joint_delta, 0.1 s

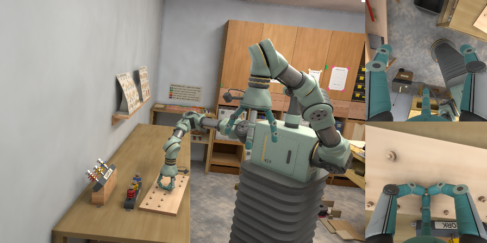R joints 42 89 -65 118 -126 82 172, 318 -471 17, 0 -1 -100, 96 28 0, 7, tips 0 -11 132, 10 6 132, -10 6 132. L joints 133 0 -126 27 -103 151 -130, 566 118 503, 0 0 -100, 0 -100 0, 142, tips 0 82 147, 71 -41 147, -71 -41 147. Torso joints 411. Base. Camera 1289 546 711, -69 -69 -22, -71 69 10

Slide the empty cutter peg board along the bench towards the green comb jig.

R500502500499502499498497t500515488i480487480m520487480 L499500501500500498502500 B466466500
